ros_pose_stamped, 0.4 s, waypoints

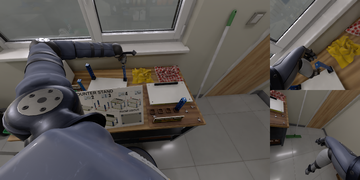R 349 -485 317, 0 0 -100, 100 0 0, 96, tips 15 -12 123, 21 106 124, 4 106 125, -13 107 122, -28 104 102. L 564 496 216, 3 2 -100, -84 -55 -4, 36, tips 15 -21 124, 21 -72 126, 4 -72 125, -12 -73 122, -28 -75 110. Base. Head 37 54. Camera 109 45 741, 47 35 -81, 60 -80 0
right_pose: {position: {x: 0.3495, y: -0.4847, z: 0.3168}, orientation: {x: -0.707, y: -0.707, z: 0.000, w: 0.000}}
right_gripper: {position: 0.0960}
right_thumb: {thumb_x: 0.0149, thumb_y: -0.0120, thumb_z: 0.1231}
right_index: {index_x: 0.0211, index_y: 0.1056, index_z: 0.1242}
right_middle: {middle_x: 0.0039, middle_y: 0.1063, middle_z: 0.1253}
right_ring: {ring_x: -0.0126, ring_y: 0.1067, ring_z: 0.1216}
right_little: {little_x: -0.0282, little_y: 0.1044, little_z: 0.1022}
left_pose: {position: {x: 0.5643, y: 0.4958, z: 0.2156}, orientation: {x: -0.879, y: 0.477, z: -0.009, w: 0.016}}
left_gripper: {position: 0.0361}
left_thumb: {thumb_x: 0.0149, thumb_y: -0.0211, thumb_z: 0.1240}
left_index: {index_x: 0.0211, index_y: -0.0722, index_z: 0.1255}
left_middle: {middle_x: 0.0038, middle_y: -0.0724, middle_z: 0.1249}
left_ring: {ring_x: -0.0125, ring_y: -0.0727, ring_z: 0.1218}
left_little: {little_x: -0.0276, little_y: -0.0749, little_z: 0.1095}
base: {forward: 0.0000, left: 0.0000, turn_left: 0.000}
head: {pan: 0.647, tilt: 0.941}

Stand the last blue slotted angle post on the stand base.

right_pose: {position: {x: 0.3493, y: -0.4850, z: 0.3168}, orientation: {x: -0.707, y: -0.707, z: 0.000, w: 0.000}}
left_pose: {position: {x: 0.5648, y: 0.4357, z: 0.2699}, orientation: {x: -0.885, y: 0.466, z: -0.008, w: 0.012}}
left_gripper: {position: 0.0400}
left_thumb: {thumb_x: 0.0149, thumb_y: -0.0191, thumb_z: 0.1240}
left_index: {index_x: 0.0211, index_y: -0.0742, index_z: 0.1255}
left_middle: {middle_x: 0.0038, middle_y: -0.0744, middle_z: 0.1249}
left_ring: {ring_x: -0.0125, ring_y: -0.0747, ring_z: 0.1218}
left_little: {little_x: -0.0276, little_y: -0.0769, little_z: 0.1095}
head: {pan: 0.646, tilt: 0.941}
